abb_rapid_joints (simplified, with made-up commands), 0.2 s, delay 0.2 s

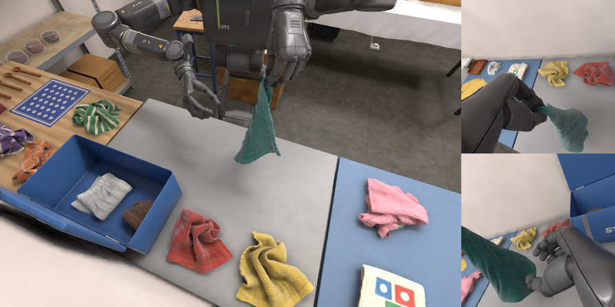R joints 84 42 -90 122 16 -44 148, 496 25 1016, 19 89 -41, 98 -21 0, 33, tips 15 23 124, 21 71 125, 4 71 125, -13 71 122, -27 73 110. L joints 127 38 -94 89 84 -93 82, 548 193 1189, 4 -17 -98, -86 -50 5, 0, tips 14 -39 125, 20 -51 126, 5 -52 126, -13 -48 121, -27 -49 109. Torso joints 262. Base. Camera 969 207 1514, -53 -14 -84, -25 97 0
T_ROB_R: MoveAbsJ [84.0,42.0,-90.3,121.8,15.6,-44.0,147.6], v10, fine, tool0;
T_ROB_R: g_MoveTo 32.8;
T_ROB_R: Set_thumb [15.0,23.0,124.1];
T_ROB_R: Set_index [20.7,70.8,125.4];
T_ROB_R: Set_middle [3.8,70.8,125.1];
T_ROB_R: Set_ring [-12.9,70.6,122.0];
T_ROB_R: Set_little [-27.1,73.2,109.6];
T_ROB_L: MoveAbsJ [127.2,37.8,-93.9,88.6,83.5,-92.8,81.7], v10, fine, tool0;
T_ROB_L: g_MoveTo 0.0;
T_ROB_L: Set_thumb [13.9,-38.6,125.3];
T_ROB_L: Set_index [20.4,-51.0,125.5];
T_ROB_L: Set_middle [4.5,-51.5,126.3];
T_ROB_L: Set_ring [-12.9,-47.6,121.2];
T_ROB_L: Set_little [-27.4,-48.8,109.2];
Set_torso [262.4];
Set_base [0.0,0.0,0.0];

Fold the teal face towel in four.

T_ROB_R: MoveAbsJ [84.1,42.0,-90.4,121.7,15.8,-44.0,147.4], v10, fine, tool0;
T_ROB_R: g_MoveTo 32.9;
T_ROB_R: Set_thumb [15.1,23.1,124.1];
T_ROB_R: Set_index [20.8,71.5,125.3];
T_ROB_R: Set_middle [3.9,70.3,125.2];
T_ROB_R: Set_ring [-12.5,69.8,122.0];
T_ROB_R: Set_little [-27.8,72.7,109.6];
T_ROB_L: MoveAbsJ [127.2,37.8,-93.9,88.5,83.5,-92.8,81.6], v10, fine, tool0;
T_ROB_L: Set_thumb [17.5,-64.5,114.6];
T_ROB_L: Set_index [19.6,-37.7,119.7];
T_ROB_L: Set_middle [4.9,-43.4,122.3];
T_ROB_L: Set_ring [-12.9,-47.4,121.1];
T_ROB_L: Set_little [-27.4,-48.7,109.2];
